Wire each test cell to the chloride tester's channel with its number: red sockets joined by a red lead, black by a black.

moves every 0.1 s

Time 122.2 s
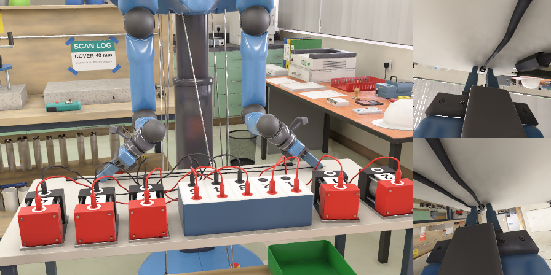C518 R409640589424564490512500401022e436614671 L591640612576564510487500599022e542614685

hold
R500500500500500500479 L500501500500500501478
hold
hold
hold
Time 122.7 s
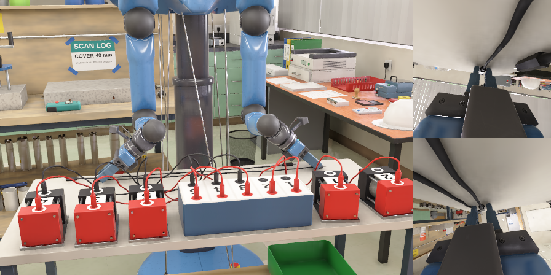C518 R409640589424564490513500401015e436614671 L591640612576564510487500599013e542614685

hold
hold
R501495500500499499500 L499496501
R503484501499499499500 L498487502499500501500
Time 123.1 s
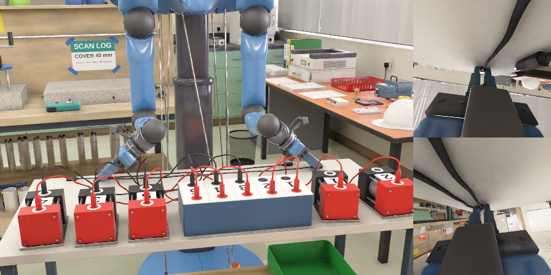C518 R409639589424565490513500401013e436614671 L590640612576564510487500599013e542614685

R507474501496498497500 L497475500496500503500
R513467499491495493500 L496466498491500506500
R519465496488494490500 L496463495488501507500
R525466494487494489500 L497464491486502507500
